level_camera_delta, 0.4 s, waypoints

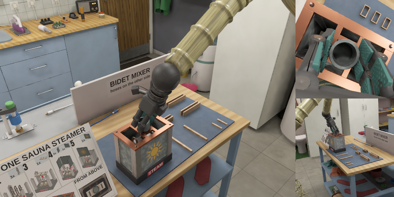R -26 566 720, -33 91 24, 59 0 80, 45. Camera 788, -1 54 84, 100 2 0

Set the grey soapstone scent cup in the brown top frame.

R500503500500500500490
